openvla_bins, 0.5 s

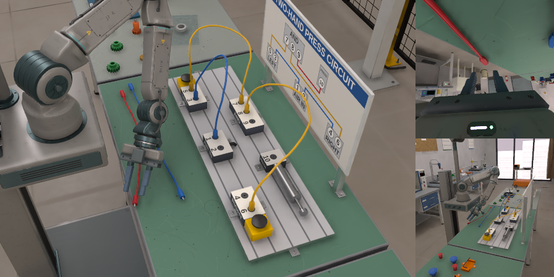R -205 143 1366, -22 97 -5, 96 20 -19, 38. Camera 1928, 0 -70 -72

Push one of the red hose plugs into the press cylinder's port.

129 138 138 126 127 129 87
